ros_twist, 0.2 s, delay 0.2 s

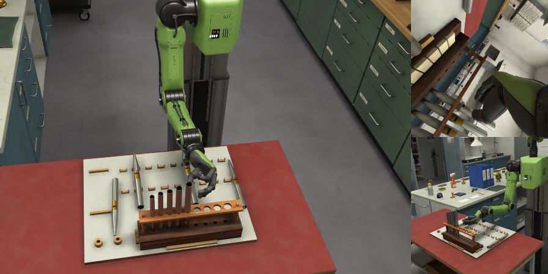R 657 -210 1083, 80 -60 0, 60 80 4, 21, tips 15 28 124, 24 65 125, 6 65 125, -10 40 66. Base. Camera 1529 -478 2167, -69 23 -68, 25 97 6

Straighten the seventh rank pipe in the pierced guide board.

twist: {linear: {x: 0.000, y: 0.000, z: 0.064}, angular: {x: 0.00, y: 0.00, z: 0.00}}
gripper: {position: 0.022}
thumb: {thumb_x: 0.000, thumb_y: 0.000, thumb_z: 0.000}
index: {index_x: 0.000, index_y: 0.000, index_z: 0.000}
middle: {middle_x: 0.000, middle_y: 0.000, middle_z: 0.000}
ring: {ring_x: 0.000, ring_y: 0.000, ring_z: 0.000}
cmd_vel: {linear: {x: 0.000, y: 0.000}, angular: {z: 0.00}}
